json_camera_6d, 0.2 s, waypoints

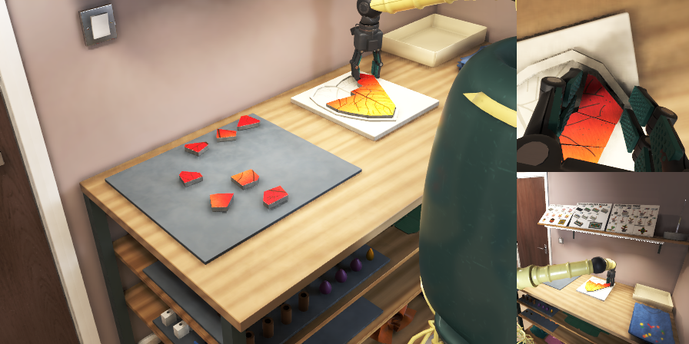R 361 -336 1926, 4 83 56, 98 -13 14, 58. Base. Camera 855, -3 -83 -56
{"arm": {"position": [0.361, -0.336, 1.926], "rotation": [-0.189, -0.540, 0.820, 0.981, -0.134, 0.138], "gripper": 0.058}, "base": [0.000, 0.000, 0.000]}

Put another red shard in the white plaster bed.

{"arm": {"position": [0.360, -0.343, 1.922], "rotation": [-0.189, -0.540, 0.820, 0.981, -0.134, 0.138], "gripper": 0.058}, "base": [0.000, 0.000, 0.000]}
